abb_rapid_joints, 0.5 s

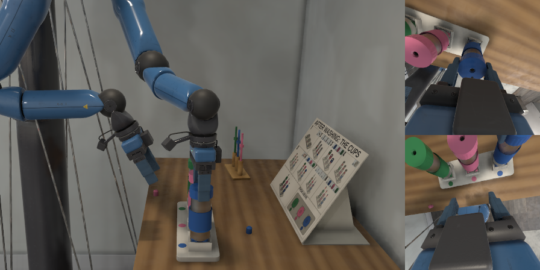R joints -17 -39 131 0 -63 5, 297 -149 175, 46 14 -88, 22 -97 -5, 73. L joints -50 40 47 0 -87 71, 448 -228 170, 1 0 -100, 35 -94 0, 59. Torso joints 817. Base. Camera 607 -1188 586, -16 95 -27, 98 17 3
T_ROB_R: MoveAbsJ [-16.9,-38.9,131.0,0.3,-63.4,4.7], vmax, fine, tool0;
T_ROB_R: g_MoveTo 72.7;
T_ROB_L: MoveAbsJ [-50.5,40.0,47.0,-0.5,-86.9,70.8], vmax, fine, tool0;
T_ROB_L: g_MoveTo 58.9;
Set_torso [817.5];
Set_base [0.0,0.0,0.0];

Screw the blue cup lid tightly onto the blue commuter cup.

T_ROB_L: MoveAbsJ [-50.5,40.1,46.5,-0.4,-86.9,12.0], vmax, fine, tool0;
T_ROB_L: g_MoveTo 47.7;
Set_base [-0.1,0.0,0.0];
